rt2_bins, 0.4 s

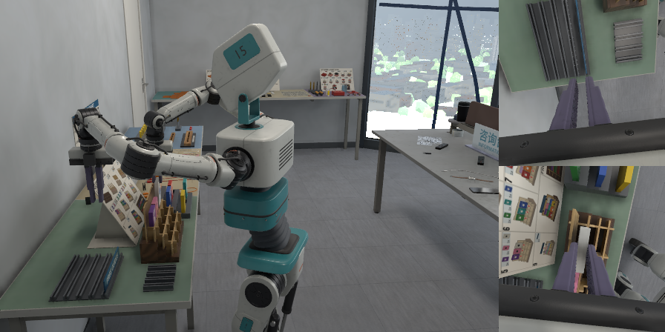R 481 -35 246, 11 -14 -98, -90 -42 -4, 15. L 451 370 322, 1 -1 -100, -91 -42 -1, 14. Base. Camera -471 1466 864, 33 -89 -31, -94 -34 0

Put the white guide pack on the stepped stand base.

0 128 128 103 128 128 128 255 128 128 128 128 128 128 228 128 128 128
